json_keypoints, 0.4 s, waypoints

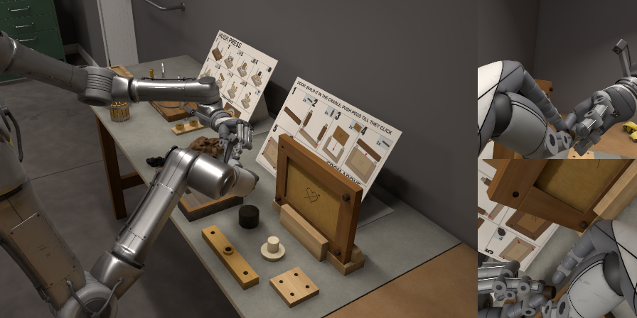R 610 -118 171, 27 94 -21, 70 -34 -63, 12, tips 15 30 134, 16 70 135, 7 47 80, -11 43 71. L 623 -96 180, -43 -77 -47, -49 64 -60, 0, tips 17 -40 134, 18 -59 136, 7 -47 72, -11 -45 64. Base. Camera 132 -954 791, 43 73 -53, 86 -51 0
{"right": {"points": [577.6, -231.1, 196.9, 598.6, -112.9, 181.3, 621.2, -124.0, 161.0], "thumb": [15.2, 30.2, 133.9], "index": [16.2, 70.4, 135.2], "middle": [6.9, 47.1, 80.2], "ring": [-10.7, 43.3, 71.5]}, "left": {"points": [675.1, -3.5, 235.9, 618.6, -89.6, 173.7, 628.3, -102.4, 185.6], "thumb": [16.8, -40.0, 134.3], "index": [17.6, -59.2, 135.7], "middle": [7.1, -47.4, 71.5], "ring": [-11.0, -45.4, 63.6]}, "base": [0.0, 0.0, 0.000]}

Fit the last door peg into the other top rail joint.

{"right": {"points": [577.5, -231.1, 196.8, 600.9, -114.0, 179.2, 618.9, -122.9, 163.0], "thumb": [16.2, 34.2, 133.9], "index": [17.2, 66.4, 135.2], "middle": [6.0, 47.1, 80.4], "ring": [-10.8, 43.0, 70.9]}, "left": {"points": [675.1, -3.5, 236.0, 618.4, -89.4, 173.6, 628.4, -102.5, 185.8], "thumb": [16.9, -46.4, 132.5], "index": [18.5, -52.7, 133.7], "middle": [7.1, -47.6, 71.4], "ring": [-11.0, -45.5, 63.1]}, "base": [0.2, -0.1, 0.000]}
